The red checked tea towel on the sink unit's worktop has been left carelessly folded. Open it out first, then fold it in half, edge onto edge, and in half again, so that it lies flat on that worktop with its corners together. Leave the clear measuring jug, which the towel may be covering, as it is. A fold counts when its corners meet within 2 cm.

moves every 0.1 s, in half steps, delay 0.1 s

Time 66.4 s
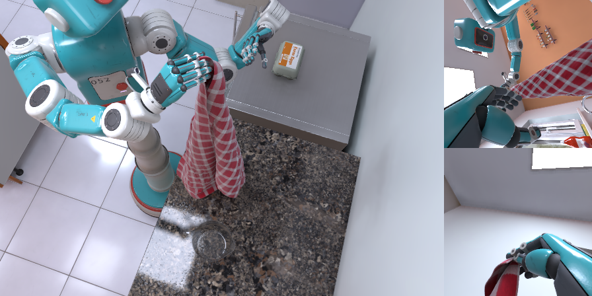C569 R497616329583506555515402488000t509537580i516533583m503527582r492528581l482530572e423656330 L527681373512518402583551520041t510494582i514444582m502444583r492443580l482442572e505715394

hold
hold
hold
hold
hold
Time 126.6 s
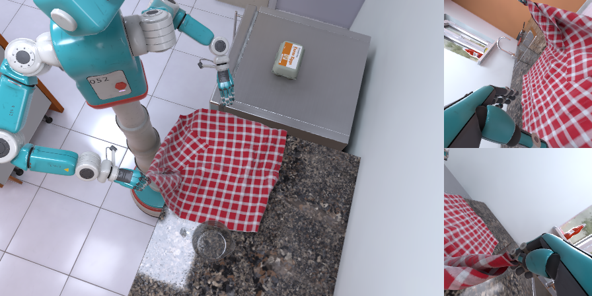C569 R453746317542591497588458478000t509540579i516532583m502529583r492528581l482530572e373703328 L511761394517595474489528595063t510508581i514431582m503430583r491430580l482433569e462709437

L556440456494500481500
L551440451496500480500e537504496
L542436444499502481500e531518485
L532436440500502483500e525528477
L517436435502502484500e530522477
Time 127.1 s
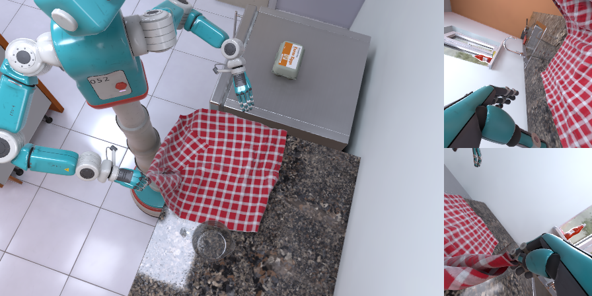C569 R453746317542591497588458478000t509540579i516532583m502529583r492528581l482530572e373703327 L526743379533590472496531595063t510508581i514431582m503430583r491430580l482433569e473711435

L506436431504502483500
L501436426504502483500
L498438425505502485500
L496438426506502487500
L497438428506502487500
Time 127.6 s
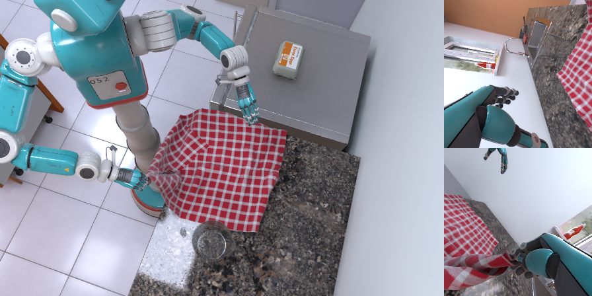C569 R453746317542591497588458478000t509540579i516532583m502529583r492528581l482530572e373703328 L528726360545586475502527596063t510508581i514431582m503430583r491430580l482433569e486714428

L496442432504502488500
L497448439504502488500
L497460456503502490500
L497472471501502493500
L497486486
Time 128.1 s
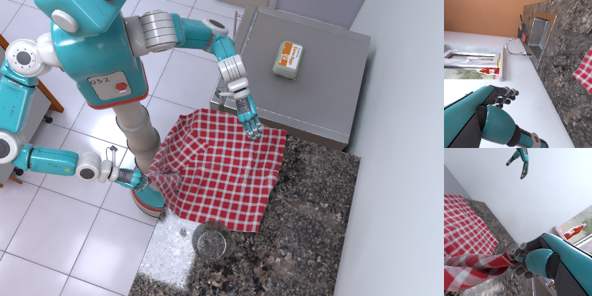C569 R453746316542591497588458478000t509540579i516532583m502529583r492528581l482530572e373703328 L528715345553582477506523597063t510508581i514431582m503430583r491430580l482433569e500712417

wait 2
L497498503
hold
R498498501
L496502501
L496506501e500510494
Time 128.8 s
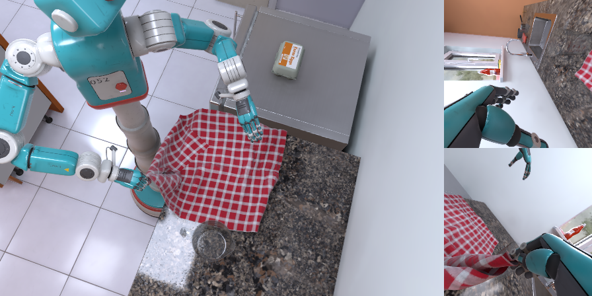C569 R453746316542591497588458478000t509540579i516532583m502529583r492528581l482530572e373703328 L528714345553582477506523597063t510508581i514431582m503430583r491430580l482433569e500712416

L496508501e500514494
R497498503499500498500e499506496 L497510503e502514495
Re498508494 L497514503e504514499
Re498508494 L497518503e504518499
Re497508493 L496520501e503522497
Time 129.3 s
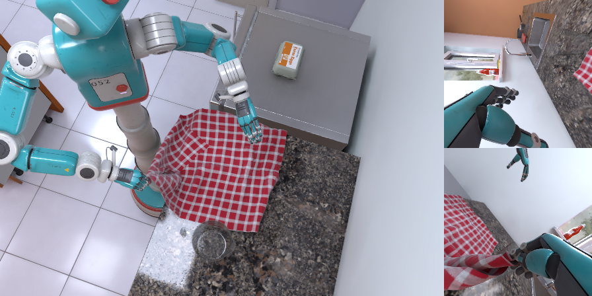C569 R453746317543590497588457478000t509540579i516532583m502529583r492528581l482530572e372705327 L528718345553582477506523597063t510508581i514431582m503430583r491430580l482433569e500716416

Re497508493 L496522501e503524497
Re497508493 L498526501e503526497
Re496510491 L499530503e502528499
Re496512491 L497532503e502532499
Re496512491 L497534503e503536497
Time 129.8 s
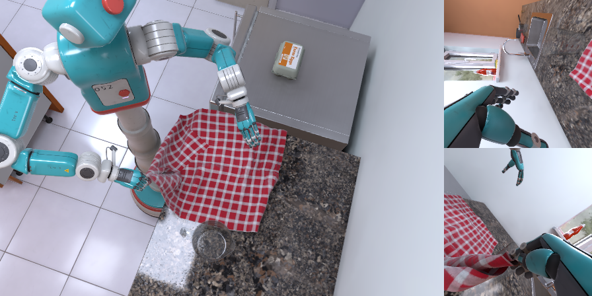C569 R453746317543590497588457478000t509540579i516532583m502529583r492528581l482530572e371708325 L528725345553582477506523597063t510508581i514431582m503430583r491430580l482433569e500724416

R498496501e498512490 L496536501e503538497
Re498512490 L496538501e503538497
Re498512490 L496538501e504540499
Re498512490 L499540503e504542499
Re497514493 L499542503e501544497
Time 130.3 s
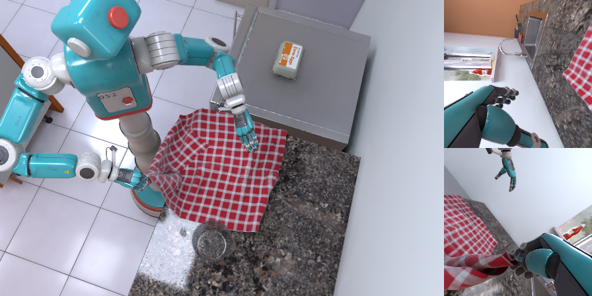C569 R453746316543590497588457478000t509540579i516532583m502529583r492528581l482530572e370711323 L528735345553582477506523597063t510508581i514431582m503430583r491430580l482433569e500734416

Re498514494 L497544503e499542498
Re500512494 L496546501e500542500
Re500512494 L496548501e500544500
Re500512494 L497548503e499544498
Re500512496 L497546503e499544498
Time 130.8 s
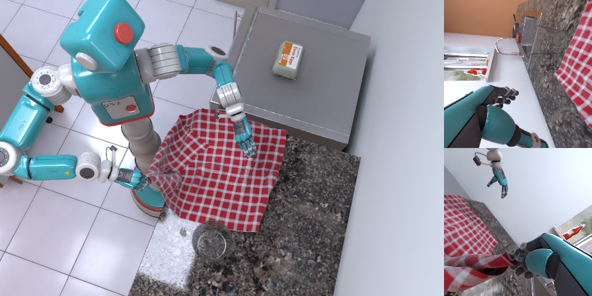C569 R453746316543590497588457478000t509540579i516532583m502529583r492528581l482530572e369715321 L528748345553582477506523597063t510508581i514431582m503430583r491430580l482433569e500746417

Re499512496 L499546503e499544498
Re499512498 L498542501e501542497
Re499512498 L498542501e501540497
Re500512500 L497538503e503540497
R497500503e500514500 L497540503e504542499
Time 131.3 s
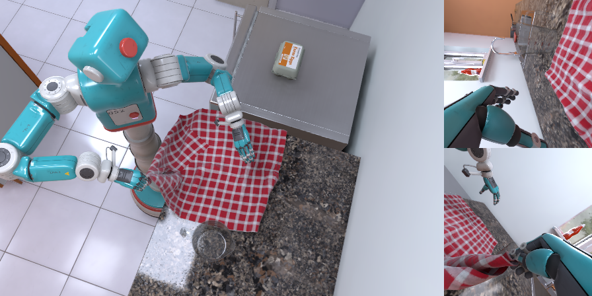C569 R453746316543590497588457478000t509540579i516532583m502529583r492528581l482530572e369718321 L528759345553582477506523597063t510508581i514431582m503430583r491430580l482433569e499757417

Re500514500 L497542503e503544497
Re501516502 L498544501e503544497
Re501518502 L498542501e503544497
Re503520501 L498540501e503542497
Re503520501 L497538503e503540497
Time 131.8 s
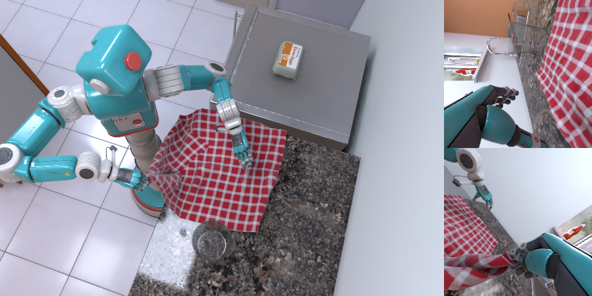C569 R453746316543590497588457478000t509540579i516532583m502529583r492528581l482530572e369722321 L528770345553582477506523597063t510508581i514431582m503430583r491430580l482433569e499766417

Re503520501 L497536503e503540497
Re503522501 L497534503e505540496
R498500501e503522501 L498532501e505536496
Re504520500 L498530501e505532496
Re504518500 L499526503e503528497
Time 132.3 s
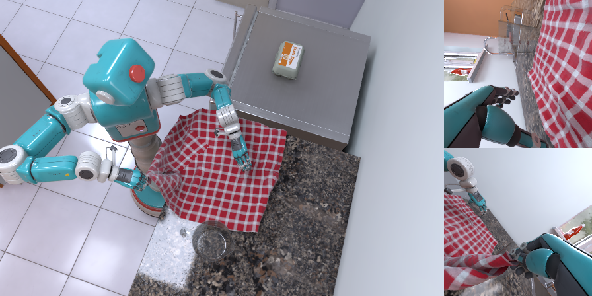C569 R453746316543590497588457478000t509540579i516532583m502529583r492528581l482530572e369728322 L528780345553582477506523597063t510508581i514431582m503430583r491430580l482433569e500778416

Re504516499 L497524503e501524497
R497500503e504514499 L497522503e501520497
Re504512499 L498518501e501518497
Re504512499 L498514501e503514497
L498512501e504512499
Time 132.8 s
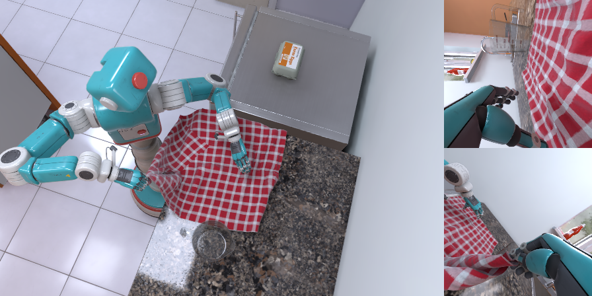C569 R453746317543590497588457478000t509540579i516532583m502529583r492528581l482530572e369731322 L528786345553582477506523597063t510508581i514431582m503430583r491430580l482433569e500784416

R498502501 L497510503e502510499
hold
hold
R497500503i494478485
hold
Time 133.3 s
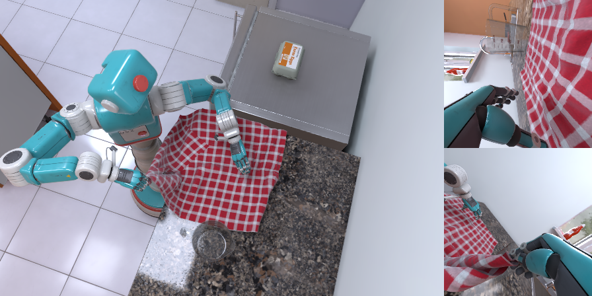C569 R453746317543590497588457478000t509540579i516532583m502529583r492528581l482530572e370732322 L528788345553582477506523597063t510508581i514431582m503430583r491430580l482433569e500785417

hold
hold
L498504501504494499500
L497508499507486497500
L497512497514476497500
L497518497518468497500
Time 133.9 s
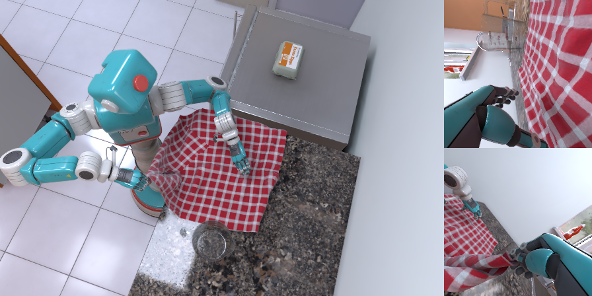C569 R453746317543590497588457478000t509540579i516532583m502529583r492528581l482530572e370732322 L528789345556582487497518598063t510508581i514431582m503430583r491430580l482433569e501785414

L498524494522460495500
L498526494524458495500
L499528496519462494500
L497530499516472496500
L498530501510484498500
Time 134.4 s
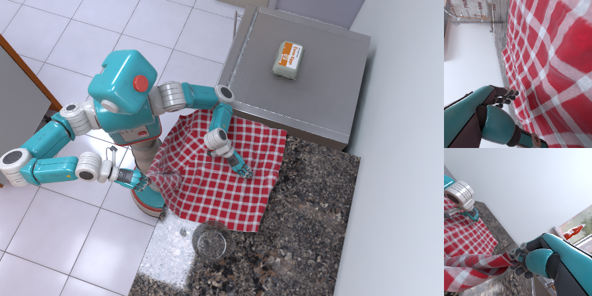C569 R453746316543590497588457478000t509540579i516532583m502529583r492528581l482530572e370732322 L528797344558579520466501594063t510508581i514431582m503430583r491430580l482433569e507785404

L498528501504494499500
L498518501
hold
L497500503
hold
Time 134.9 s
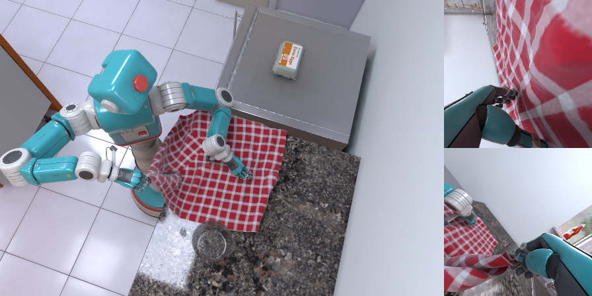C569 R453746317543590497588457478000t509540579i516532583m502529583r492528581l482530572e369732322 L528801344558579523463500593063t510508581i514431582m503430583r491430580l482433569e506786404

hold
L499502503
L499504503
L498504501
Li501500500
Li502500500
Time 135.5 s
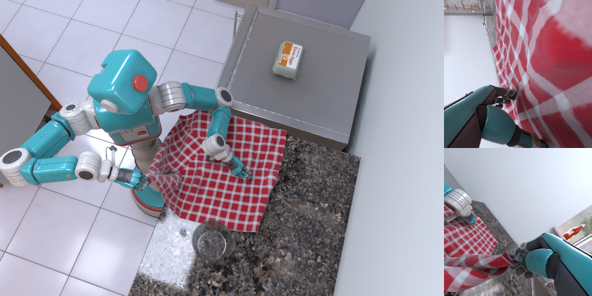C569 R453746317543590497588457478000t509540579i516532583m502529583r492528581l482530572e370732322 L527801344558579523463500593063t510508581i512430582m503430583r491430580l482433569e506786404

hold
Li503500500
R493504503501500502500
R485514506501498504500 Li504500500
R470528510505496507500 Li504501500
R454542514508496510500 Li504502501
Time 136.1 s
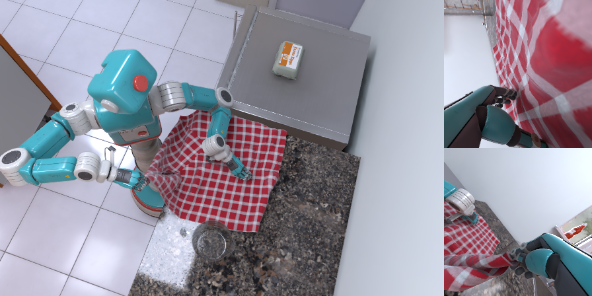C569 R451748317541591498589459479000t509540579i515532582m502529583r492528581l482530572e369733322 L528801344558579522463500593063t510508581i512430581m503430583r491430580l482433568e506786404

R440556518512496513500 Li504504501
R435564520514494514500 Li504505502
R435568520513494512500 L499502503i504506502
R437572519511496511500 Li504507502
R444578516508498510500 Li504508502
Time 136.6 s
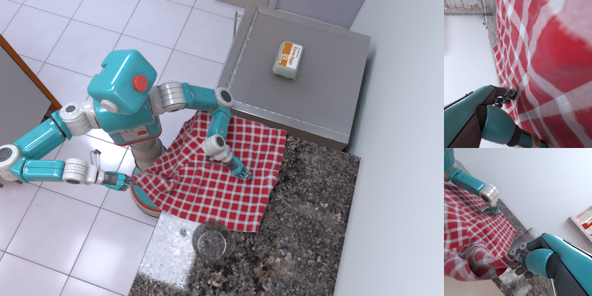C569 R434766322531595510594472479000t509540579i515532582m502530583r492528581l482530572e354744331 L528801344558579522463501593063t510508581i513431582m503430583r491430580l482432568e506786404

R453586512504500505500 Li504509502
R464590508499502498500 Li503509502
R472594505494504496500 Li503509502
R477596503493504494500 Li503509502
R480596504493504494500
